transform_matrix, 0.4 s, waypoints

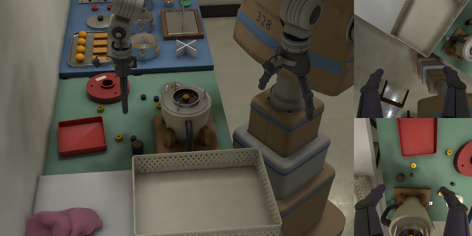R 487 -248 185, 1 0 -100, -56 -83 -1, 120, tips 0 -69 146, 0 68 147. L 332 223 381, 0 0 -100, 0 -100 0, 126, tips 0 75 146, 0 -74 147. Base. Camera 1102 774 1103, -47 -59 -65, -78 63 0
right matrix: 0.830 -0.558 0.014 0.487 -0.558 -0.830 0.000 -0.248 0.012 -0.008 -1.000 0.185; gripper: 0.120; thumb: 0.000 -0.069 0.146; index: 0.000 0.068 0.147
left matrix: 1.000 0.000 -0.003 0.332 0.000 -1.000 0.001 0.223 -0.003 -0.001 -1.000 0.381; gripper: 0.126; thumb: 0.000 0.075 0.146; index: 0.000 -0.074 0.147
base: 0.000 0.000 0.000

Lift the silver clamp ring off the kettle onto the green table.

right matrix: 0.829 -0.559 0.002 0.419 -0.559 -0.829 0.001 -0.204 0.001 -0.002 -1.000 0.220
left matrix: 1.000 0.000 -0.001 0.332 0.000 -1.000 0.001 0.223 -0.001 -0.001 -1.000 0.381
